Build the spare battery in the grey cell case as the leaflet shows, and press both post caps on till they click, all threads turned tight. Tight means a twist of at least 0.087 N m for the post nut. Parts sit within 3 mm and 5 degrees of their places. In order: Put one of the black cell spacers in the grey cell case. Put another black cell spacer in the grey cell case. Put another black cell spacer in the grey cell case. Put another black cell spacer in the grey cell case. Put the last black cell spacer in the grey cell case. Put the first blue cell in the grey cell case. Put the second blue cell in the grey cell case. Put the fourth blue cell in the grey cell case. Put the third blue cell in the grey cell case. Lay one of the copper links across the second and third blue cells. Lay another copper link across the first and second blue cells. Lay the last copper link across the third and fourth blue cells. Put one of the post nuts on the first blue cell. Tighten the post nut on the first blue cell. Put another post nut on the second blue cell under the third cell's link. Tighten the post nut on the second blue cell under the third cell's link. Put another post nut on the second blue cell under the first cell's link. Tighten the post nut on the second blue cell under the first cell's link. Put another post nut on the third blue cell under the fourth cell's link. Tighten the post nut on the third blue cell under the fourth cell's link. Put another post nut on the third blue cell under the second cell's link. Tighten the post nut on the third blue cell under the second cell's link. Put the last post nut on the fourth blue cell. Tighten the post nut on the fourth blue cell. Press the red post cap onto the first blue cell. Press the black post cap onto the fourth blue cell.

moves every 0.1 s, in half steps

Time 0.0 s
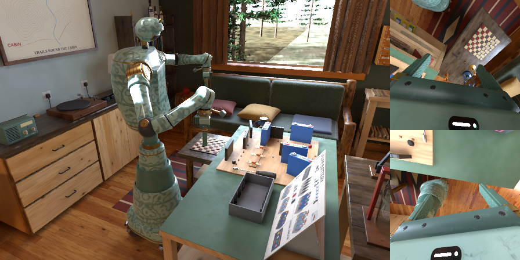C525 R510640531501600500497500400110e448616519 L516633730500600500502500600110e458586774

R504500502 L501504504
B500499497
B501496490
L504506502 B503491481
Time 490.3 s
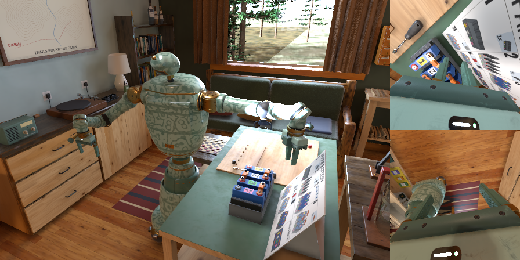C525 R338691587503600508406500534110e347661654 L601647489499600501536501407030e588613560

L578482552500422500500
L575484560500422500500
L568488565500422498500
L565496571500422498500
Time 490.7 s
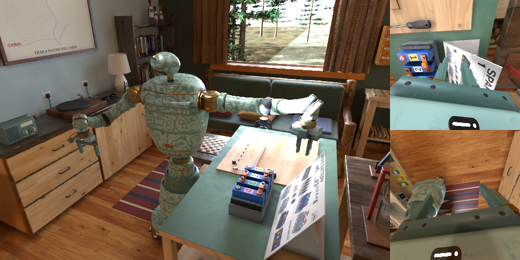C525 R338691588503600508406500534110e347661654 L617643501499600500581501441030e592611568

L556510570500426500500
L546526562500430500500
L534538549500442500500
L525544540500452500500
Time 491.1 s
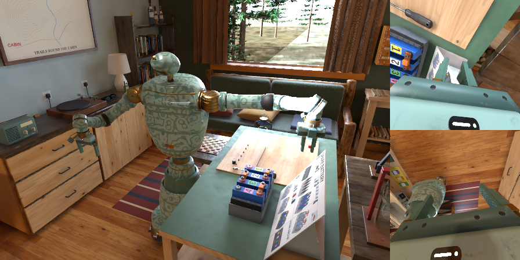C525 R338691588503600508406500534110e347661654 L626649512500600500599500485030e597609580

L515552526500468500500
L506560515500482500500e499510496
L501568508e498516488
L499568504498498502500
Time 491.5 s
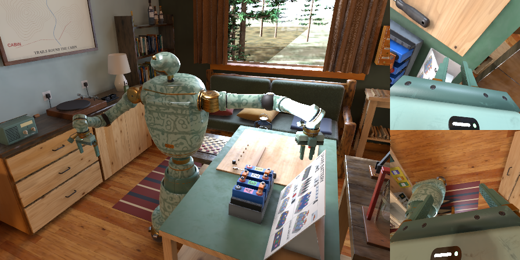C525 R338691588503600508406500534110e347661654 L627662515500600500600500497030e598610585

L499568504
L501568504500500500500
L500570502
L500568502
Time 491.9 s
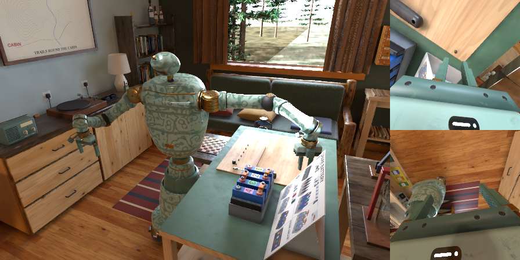C525 R338691588503600508406500534110e347661654 L628676515500600500600500497030e598611584

L499568504
L499568504
L500564502
L500556502
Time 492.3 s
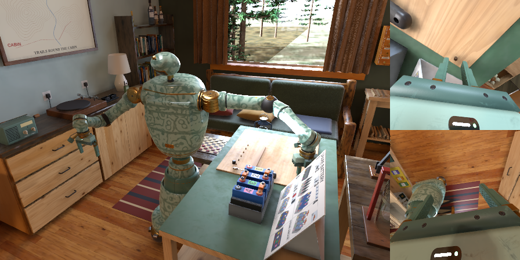C525 R338691588503600508406500534110e347661654 L628690515500600500600500497030e597613581

L500538502
hold
hold
hold
hold
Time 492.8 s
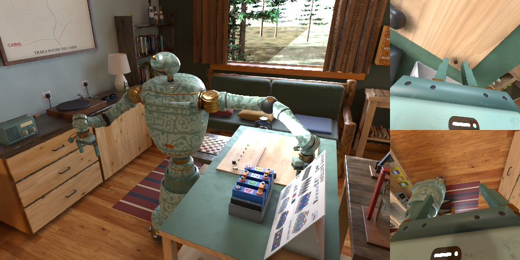C525 R338691588503600508406500534110e347661654 L628693515500600500600500497030e597613580

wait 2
L499502504
hold
L502508500500502500500
L504518497500504500500
L505524495500506500500
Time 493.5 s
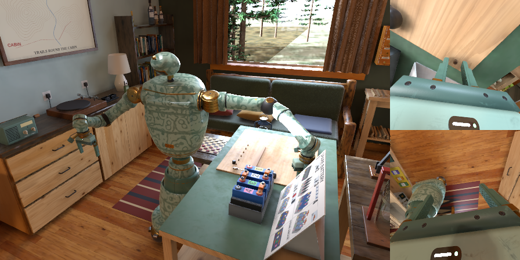C525 R338691588503600508406500534110e347661654 L628695514500600500600500495030e597614578

L502522498
L502516502
L499508504
hold
hold
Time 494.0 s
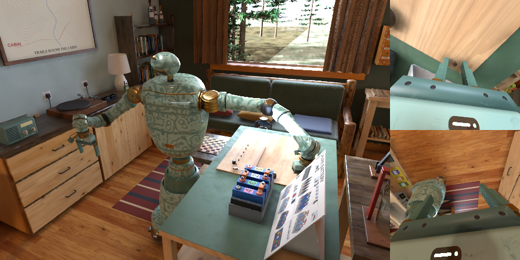C525 R338691588503600508406500534110e347661654 L628698514500600500600500493030e596615576

L499502504498500500470
hold
hold
hold
L502500502
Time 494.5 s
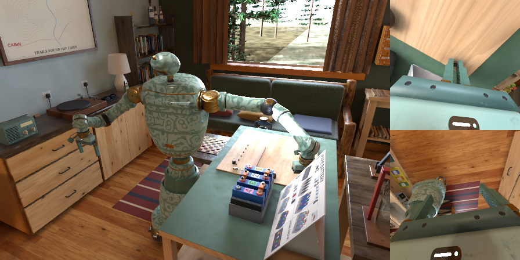C525 R338691588503600508406500534110e347661654 L628698514500600499600500493009e596615577

hold
hold
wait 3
L498502502
hold
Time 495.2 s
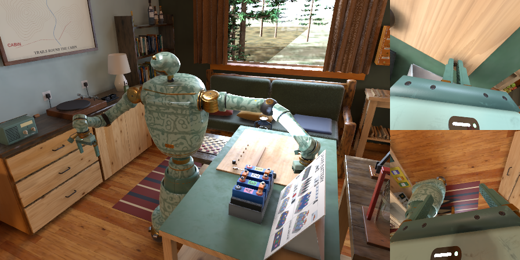C525 R338691588503600508406500534110e347661654 L628698514500600499600500493009e596615576

hold
L499496504
L499474504
L499450504
